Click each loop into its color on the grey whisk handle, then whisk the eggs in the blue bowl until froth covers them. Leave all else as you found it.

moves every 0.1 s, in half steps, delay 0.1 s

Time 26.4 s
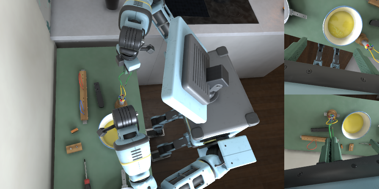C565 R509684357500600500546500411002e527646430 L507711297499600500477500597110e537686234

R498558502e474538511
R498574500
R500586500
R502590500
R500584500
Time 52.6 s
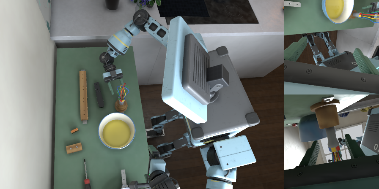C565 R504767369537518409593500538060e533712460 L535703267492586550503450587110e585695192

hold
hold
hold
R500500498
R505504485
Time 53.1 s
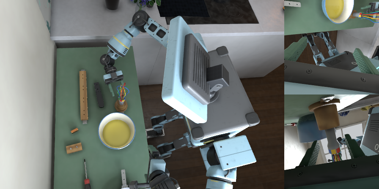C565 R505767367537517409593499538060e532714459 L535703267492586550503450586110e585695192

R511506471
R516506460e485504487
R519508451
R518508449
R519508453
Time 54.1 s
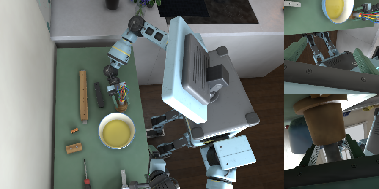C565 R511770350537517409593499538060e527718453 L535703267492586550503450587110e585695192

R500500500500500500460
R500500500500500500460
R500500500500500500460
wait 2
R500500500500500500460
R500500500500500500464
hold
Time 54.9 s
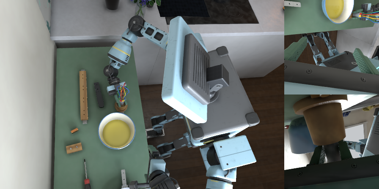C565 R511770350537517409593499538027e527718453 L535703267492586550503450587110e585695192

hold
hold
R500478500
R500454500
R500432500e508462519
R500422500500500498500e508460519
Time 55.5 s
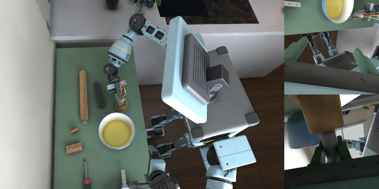C565 R511764350537517409593499538026e528715455 L535703267492586550503450586110e585695192

R501432496504502487500e505466513 Le506494499
R502448489509504474500
R499452484514506458500
R498452480518506447500
R499442476522508438500
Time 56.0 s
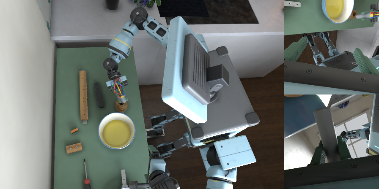C565 R511748347538516409591474533026e528707457 L535703267492586550503450587110e586694192

R501434473525510432500
R502426469529510421500e484456489
R501422465532512414500e480450484
R498424460533512410500e480450480
R499430453532512408500e476454474
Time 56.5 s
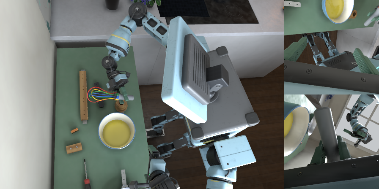C565 R511729339539512409551415511026e524697454 L535703267492586550503450586110e585695192

R498438447534512407500e473454467
R499450443534510407500e469456457
R499456437534506405500e465456448
R499468433534506405500e463462440
R498474429533504410500e465466436
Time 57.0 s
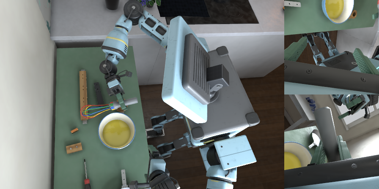C565 R511715326540507408475405482026e516685443 L535703268492586550503450587110e586694192

R496480429532504414500e468468431
R497484433529504421500
R498490439527504429500
R498494447522504438500
R499490455518502449500
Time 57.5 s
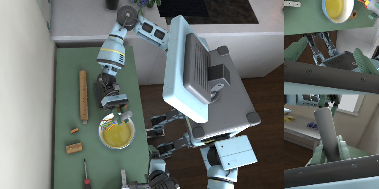C565 R510710306540502408415464462026e508677426 L535703267492586550503450586110e586694192

R499492464514502458500
R500494471512502467500e493486467
R498496480510502478500e498484478
R500496488505500487500
R501496494502500491500
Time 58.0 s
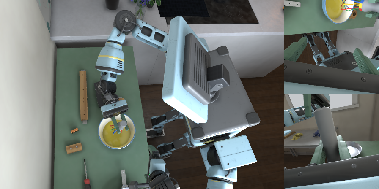C565 R510708298539500408408497461026e505675416 L535703267492586550503450586110e586694192

hold
R500500498
R500498498500500500500
R500500500
hold
hold
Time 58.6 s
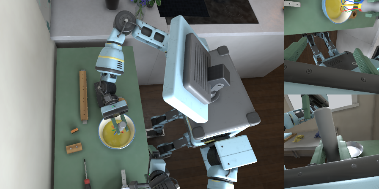C565 R510708297539500408408500461026e505675415 L535703267492586550503450586110e586694192

hold
R499520506
R498546511
R498576509
R496596503e485560487
R500600500e486560480
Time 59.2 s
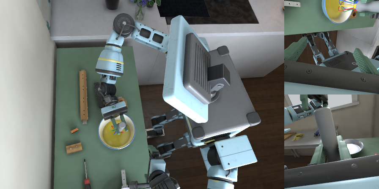C565 R509718298539500408408500461026e503681416 L535703267492586550503450586110e586694192

R499584506502500500500
R484546542e504530528
R482516571e514512560
R539502531e513514542
R590496461e499528496
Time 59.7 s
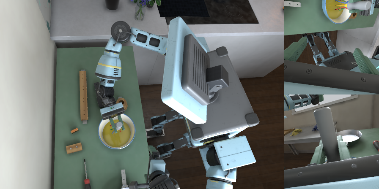C565 R507735306538500408408501462026e503692419 L535703267492586550503450586110e585695192

R550498402e480528433
R467502388e475512397
R404498450e486486431
R389496537e502474498
R455500603e514478569
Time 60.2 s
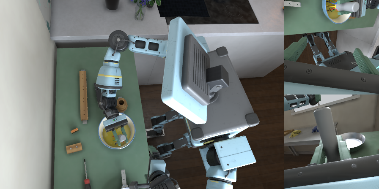C565 R508735290539500408408500461026e500695406 L535703267492586550503450586110e585695192

R541498610e525484601
R600502539e517510562
R606494450e496528491
R538500396e479526425
R450502396e477506396
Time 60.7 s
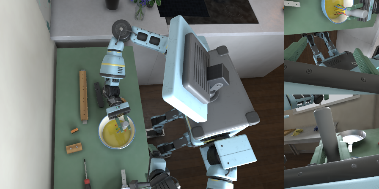C565 R517735302538500408408500462026e503695419 L536703268492586550503450587110e586694192

R398496470e491480445
R397498556e503476514
R470498606e515480576
R559500600e526488601
R606498521e514510550
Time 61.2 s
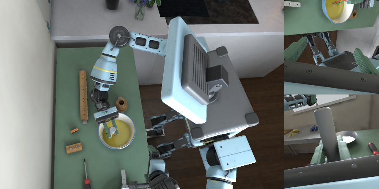C565 R501735302539500408408501461026e501692414 L535703267492586550503450586110e585695192

R599498435e491530473
R521502392e477524415
R432500404e480500402
R393496485e493478456
R408500572e506476531
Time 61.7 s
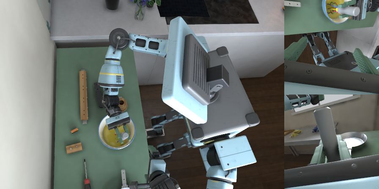C565 R511735290539500408408501461026e500696407 L535703267492586550503450586110e586694192

R488498611e517480586
R574498591e526492597
R609500503e509516535
R586496419e487532456 L502500498
R504504391e475520409
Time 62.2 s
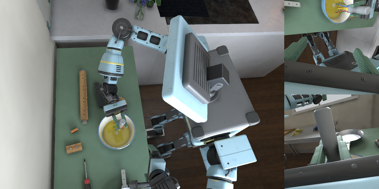C565 R513734306538500407407500462026e504693421 L536703268492586550503450587110e586694192

R418498417e481494408
R394496503e496478470
R421496585e510476547
R506498611e521482592
R589502576e522498587
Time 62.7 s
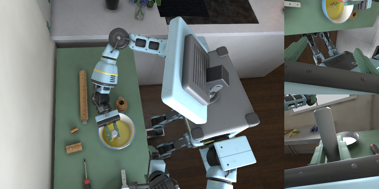C565 R501735298539500408408500461026e501692411 L535703267492586550503450586110e586694192

R607498484e504518520
R573500408e482532442
R486498393e479514406
R407502431e485494415
R394496519e499474484
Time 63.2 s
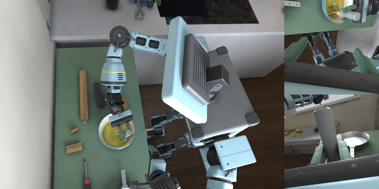C565 R518735295539500408408501461026e501696410 L536703267492586550503450587110e586694192

R436500597e510478557
R523498605e521486596
R600502561e520504580
R604496469e501520506
R559502398e480532431
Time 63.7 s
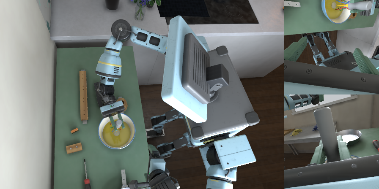C565 R510735307538500407407500462026e504692421 L535703268492586550503450587110e586694192

R469498396e478510402
R397502445e487490425
R399496537e502472500
R452502608e516488578
R539500600e524506607
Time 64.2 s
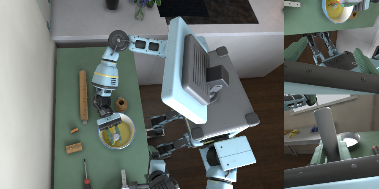C565 R503735293539500408408501461026e500693407 L535703267492586550503450586110e586694192

R609502543e519520574
R598498452e496530493
R541498390e477530419
R454502401e478506402
R388500461e489484437
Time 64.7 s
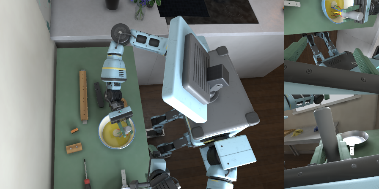C565 R517735299539500408408500461026e501698414 L536703268492586550503450587110e585695192

R405498554e503472516
R470502614e517478584
R555498593e523492593
R613498526e517512556
R591500437e492528473
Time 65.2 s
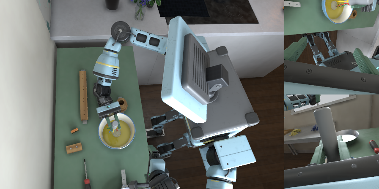C565 R506735307538500408408500462026e503694420 L535703268492586550503450587110e585694192

R523500383e475526407
R439502412e477500409
R384498483e490480453
R414496570e506474531
R487498617e521478592
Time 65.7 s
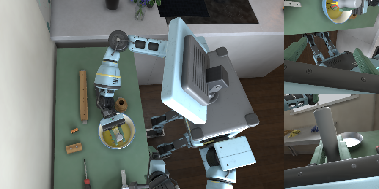C565 R505735291539500408408501461026e500696407 L535704267492586550503450586110e585695192

R570502582e522496589
R617500505e512518538
R581498425e490528459
R503498383e476520401
R426502425e481496414
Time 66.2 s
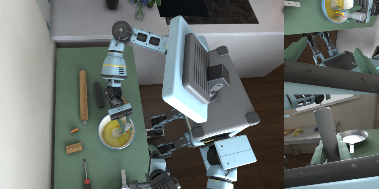C565 R517735300538500408408500462026e503697418 L536703268492586550503450587110e586694192

R384500501e493478467
R425498583e510474547
R503498616e521482596
R567498560e518498570
R595500485e503518516
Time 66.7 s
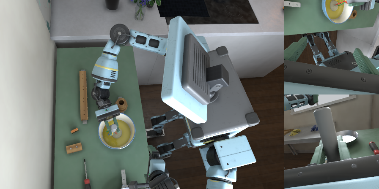C565 R503735305538500408408500462026e502693417 L535703268492586550503450586110e586694192

R570498463e496518493
Re499508494
R502498502
hold
R500502490
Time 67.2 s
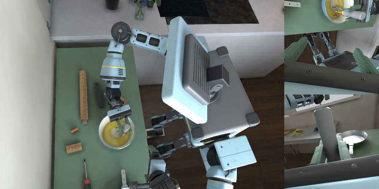C565 R516735302539500408408500461026e503696419 L535703267492586550503450586110e586694192

R492498442
R477500409
R429500451
R393498524e498476488
R439498594e512472559
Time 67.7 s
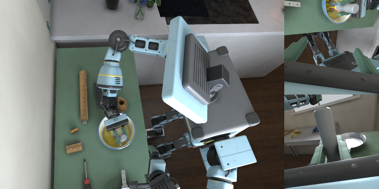C565 R513735290540500408408501460026e500697407 L536703267492586550503450586110e586694192

R525500615e525482601
R593500555e519504572
R614500469e501526506
R554500403e481528435
R467498388e477510396
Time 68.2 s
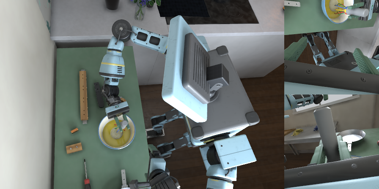C565 R516735304538500408408500462026e503696420 L536703268492586550503450587110e586695192

R405502454e487488433
R391496538e500474500
R455500601e514478569
R541498610e525486601
R599500537e517508562
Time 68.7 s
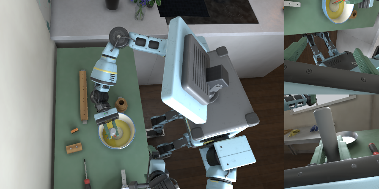C565 R500735297539500408408500461026e501693413 L535704267492586550503450586110e586694192

R609500452e496532491
R538498396e480524422
R450502396e477506396
R398498468e489482443
R397502556e503478516
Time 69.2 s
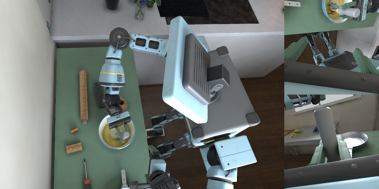C565 R513735290539500408408500461026e500697408 L536703267492586550503450586110e586694192

R469498608e515478576
R557500603e527488603
R606502519e514514550
R599496433e492530473
R521502394e477524415
